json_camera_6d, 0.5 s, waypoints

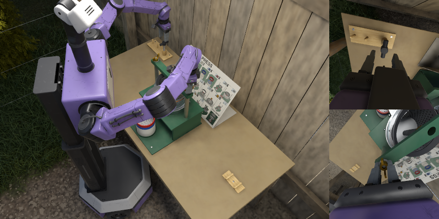R 112 -100 1343, 1 59 81, -16 -79 59, 21. L -5 -485 1887, 1 59 80, 58 65 -49, 50. Base. Camera 1394, -1 -59 -80
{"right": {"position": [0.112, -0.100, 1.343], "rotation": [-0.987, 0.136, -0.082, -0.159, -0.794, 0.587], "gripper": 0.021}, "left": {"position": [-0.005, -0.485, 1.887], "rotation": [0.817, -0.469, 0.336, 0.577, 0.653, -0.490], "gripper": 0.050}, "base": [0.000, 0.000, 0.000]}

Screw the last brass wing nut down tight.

{"right": {"position": [0.112, -0.099, 1.344], "rotation": [-0.988, 0.135, -0.082, -0.157, -0.794, 0.587], "gripper": 0.066}, "left": {"position": [-0.005, -0.486, 1.887], "rotation": [0.817, -0.469, 0.336, 0.577, 0.653, -0.490], "gripper": 0.050}, "base": [0.000, 0.000, 0.000]}
